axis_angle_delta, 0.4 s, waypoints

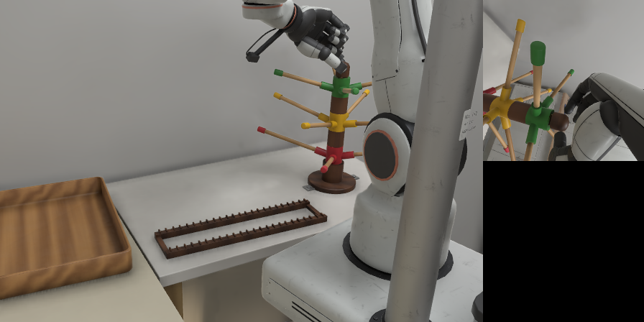R 483 -358 312, -61 -55 -57, 68 -74 -1, 24, tips 24 35 154, 24 98 157, 9 62 105, -14 57 93, -30 55 85. Base. Camera -327 658 617, 70 -59 -40, -64 -77 2

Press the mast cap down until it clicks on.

position: 0.7 0.5 1.8; rotation: 0.09 -0.47 -0.88 0.1; gripper: 2.5; thumb: -0.1 0.0 0.0; index: 0.0 0.0 0.0; middle: 0.0 0.0 0.0; ring: 0.0 0.0 0.0; little: 0.0 0.0 0.0
base: 0.0 0.0 0.0
